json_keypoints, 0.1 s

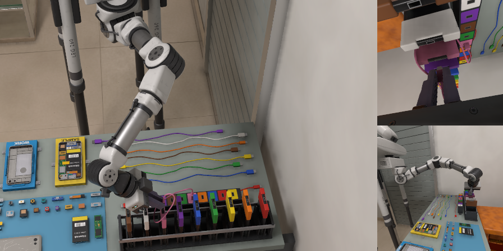R 851 -45 196, 12 65 -75, -98 19 1, 11. Base. Camera 1721 -283 1624, -60 22 -77, 31 95 3
{"arm": {"points": [836.6, -122.3, 286.2, 865.7, -47.5, 195.7, 835.6, -41.7, 196.0]}, "base": [0.0, 0.0, 0.000]}

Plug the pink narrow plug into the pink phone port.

{"arm": {"points": [835.7, -122.6, 279.2, 859.5, -46.8, 188.7, 839.9, -43.1, 188.9]}, "base": [0.1, 0.1, 0.000]}
